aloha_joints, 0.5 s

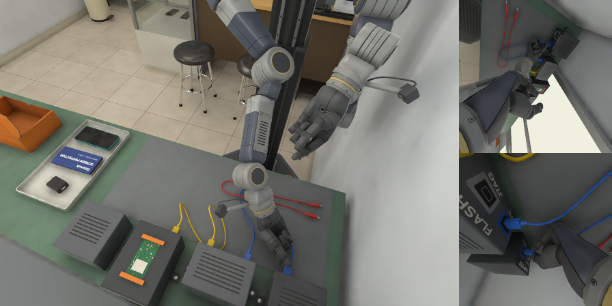R joints -59 53 92 42 -9 -39 112, 589 177 46, 69 71 -11, -21 6 -98, 0, tips 8 41 123, 16 58 127, 6 44 69, -10 41 61, -22 40 55. L joints 6 18 -10 132 20 -101 171, 469 121 338, 89 -45 -7, 7 -3 100, 8, tips 15 -30 124, 16 -64 125, 6 -44 74, -10 -41 66, -21 -40 59. Torso joints 653. Base. Camera 802 85 706, -59 -18 -78, -33 94 3
[0.097, 0.306, -0.175, 2.302, 0.341, -1.769, 2.981, 0.09, 0.015, -0.030, 0.124, 0.016, -0.064, 0.125, 0.006, -0.044, 0.074, -0.010, -0.041, 0.066, -0.021, -0.040, 0.059, -1.023, 0.931, 1.603, 0.734, -0.153, -0.682, 1.954, 0.00, 0.008, 0.041, 0.123, 0.016, 0.058, 0.127, 0.006, 0.044, 0.069, -0.010, 0.041, 0.061, -0.022, 0.040, 0.055, 0.653, 0.000, 0.000, 0.000]

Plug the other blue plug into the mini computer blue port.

[0.097, 0.307, -0.174, 2.297, 0.342, -1.766, 2.980, 0.09, 0.015, -0.030, 0.124, 0.015, -0.063, 0.125, 0.006, -0.044, 0.074, -0.010, -0.041, 0.067, -0.021, -0.040, 0.059, -0.968, 0.938, 1.589, 0.671, -0.165, -0.649, 1.951, 0.00, 0.016, 0.054, 0.119, 0.020, 0.036, 0.119, 0.006, 0.044, 0.067, -0.010, 0.042, 0.059, -0.021, 0.040, 0.054, 0.653, 0.000, 0.000, 0.000]
